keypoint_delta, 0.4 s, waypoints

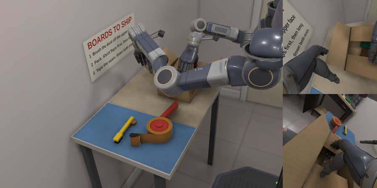R 189 695 1158, 0 100 1, -53 1 -85, 96, tips 15 -12 123, 21 106 124, 4 106 125, -13 107 122, -28 104 102. L -17 637 1158, 18 98 -11, 13 -13 -98, 96, tips 15 12 123, 20 -104 125, 3 -106 126, -12 -107 122, -28 -105 102. Base. Camera 788, -5 57 82, 100 9 0

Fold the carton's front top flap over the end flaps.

R500501500500500500500500500t500504501i500500500m500500501 L555476466486507508483497509t500499500i502498499m501499500l500500500 B500500500
